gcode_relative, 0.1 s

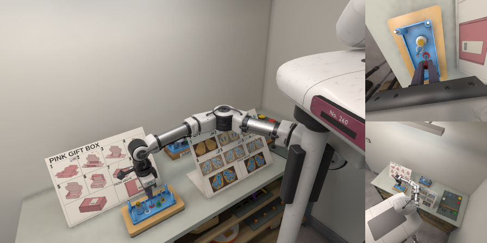R 334 615 92, 0 0 -100, 88 47 0, 12. Base. Camera -270 436 730, 89 2 -46, -3 -100 -9

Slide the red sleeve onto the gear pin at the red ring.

G91 G1 X0.1 Y-0.1 Z-9.2 A0.0 B0.0 C0.0 S0.0
